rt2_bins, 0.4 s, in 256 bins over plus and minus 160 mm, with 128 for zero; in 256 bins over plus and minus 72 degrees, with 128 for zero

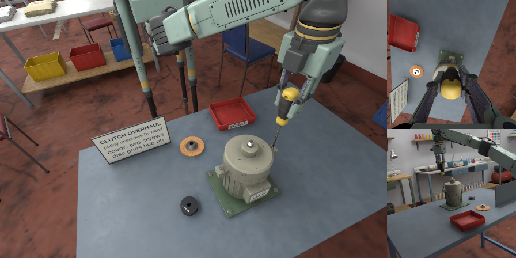R 817 167 332, 0 0 -100, 96 29 0, 31. Base. Camera 1074 -124 628, -66 16 -74, 32 95 -8

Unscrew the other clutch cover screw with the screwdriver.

0 127 129 128 129 128 44 209 128 128 128
